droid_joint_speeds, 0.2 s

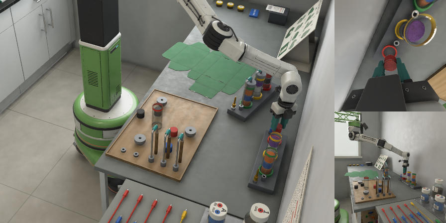R joints 49 79 -107 62 88 -70 63, 918 -264 926, -1 1 -100, -74 -67 0, 35. Torso joints 549. Base. Camera 933 -1699 2121, -26 71 -65, 92 38 6

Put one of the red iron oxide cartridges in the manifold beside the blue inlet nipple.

[-0.17, -0.19, -0.03, -0.41, -0.01, 0.13, -0.19, 0.68, -0.002, 0.000, 0.000, 0.00]
